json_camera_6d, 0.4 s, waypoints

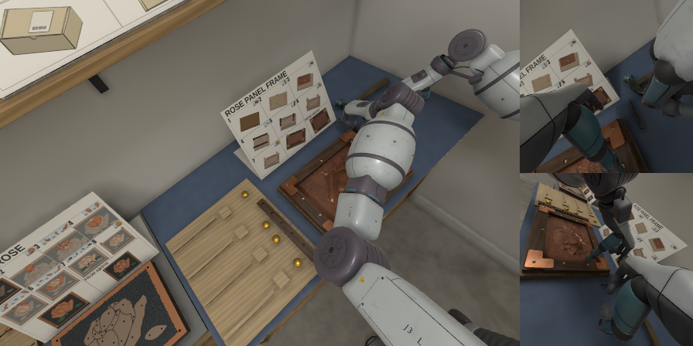R 507 -217 871, 16 52 84, -99 8 14, 11, tips 24 36 133, 26 81 135, 8 54 93. L 349 -160 896, 13 51 85, 63 62 -47, 84, tips 21 14 152, 22 -128 153, 8 -54 93. Base. Camera 1607, -16 -52 -84
{"right": {"position": [0.507, -0.217, 0.871], "rotation": [-0.005, 0.852, -0.523, -0.987, 0.079, 0.139], "gripper": 0.011, "thumb": [0.024, 0.036, 0.133], "index": [0.026, 0.081, 0.135], "middle": [0.008, 0.054, 0.093]}, "left": {"position": [0.349, -0.160, 0.896], "rotation": [0.768, -0.593, 0.242, 0.627, 0.621, -0.470], "gripper": 0.084, "thumb": [0.021, 0.014, 0.152], "index": [0.022, -0.128, 0.153], "middle": [0.008, -0.054, 0.093]}, "base": [0.000, 0.000, 0.000]}

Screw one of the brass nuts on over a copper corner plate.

{"right": {"position": [0.507, -0.217, 0.871], "rotation": [-0.005, 0.852, -0.523, -0.987, 0.079, 0.139], "gripper": 0.011, "thumb": [0.024, 0.035, 0.133], "index": [0.026, 0.081, 0.135], "middle": [0.008, 0.054, 0.093]}, "left": {"position": [0.317, -0.158, 0.871], "rotation": [0.752, -0.608, 0.255, 0.647, 0.605, -0.464], "gripper": 0.070, "thumb": [0.021, 0.003, 0.153], "index": [0.021, -0.121, 0.154], "middle": [0.008, -0.054, 0.093]}, "base": [0.000, 0.000, 0.000]}
